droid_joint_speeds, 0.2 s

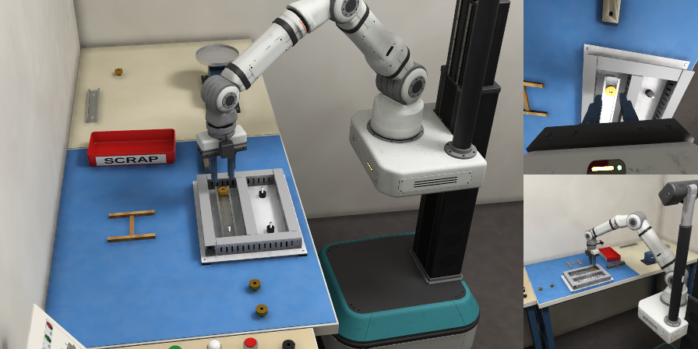R joints -26 37 82 0 61 106, 612 269 932, 0 0 -100, -98 -18 0, 32. Torso joints 431. Base. Camera 821 1727 1959, -17 -80 -57, -98 20 0

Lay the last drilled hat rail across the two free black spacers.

[0.00, -0.02, 0.00, 0.00, 0.02, 0.00, 0.71, 0.000, 0.000, 0.000, 0.00]
